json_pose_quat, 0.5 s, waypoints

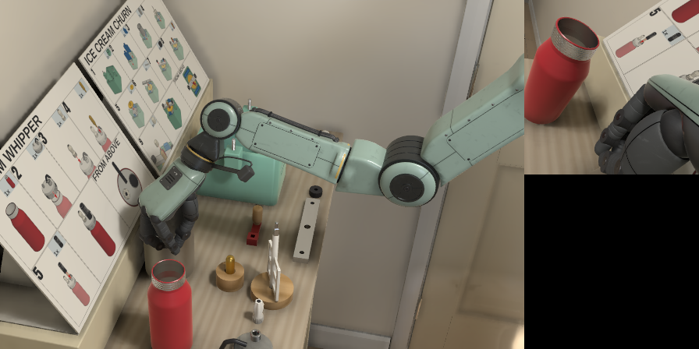R 710 189 120, -1 0 -100, 54 84 0, 0, tips 19 45 145, 29 54 148, 7 61 145, -14 51 67. Camera 185 1074 1068, 29 -74 -60, -92 -40 4
{"arm": {"position": [0.710, 0.189, 0.120], "rotation": [0.004, -0.281, -0.960, -0.001], "gripper": 0.000, "thumb": [0.019, 0.045, 0.145], "index": [0.029, 0.054, 0.148], "middle": [0.007, 0.061, 0.145], "ring": [-0.014, 0.051, 0.067]}}

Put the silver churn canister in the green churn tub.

{"arm": {"position": [0.710, 0.189, 0.129], "gripper": 0.020, "thumb": [0.019, 0.026, 0.150], "index": [0.034, 0.072, 0.154], "middle": [0.009, 0.079, 0.153], "ring": [-0.014, 0.051, 0.069]}}
